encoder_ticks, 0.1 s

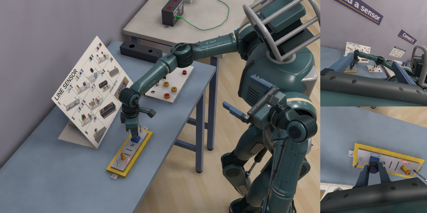R joints 83 0 -87 45 -97 87 -132, 584 -13 72, 0 -1 -100, 6 100 -1, 27. L joints 49 62 41 128 -57 86 31, 238 267 531, 59 -80 -7, -78 -59 20, 110. Torso joints 440. Base. Camera 493 1111 1388, -1 -69 -72, -100 8 -6
2994,2048,1053,2559,944,3040,551,27,2609,2751,2512,3509,1403,3023,2398,110,440,0,0,2048

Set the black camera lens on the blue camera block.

2993,2050,1052,2564,943,3039,555,0,2609,2751,2513,3509,1403,3023,2398,110,440,0,0,2048
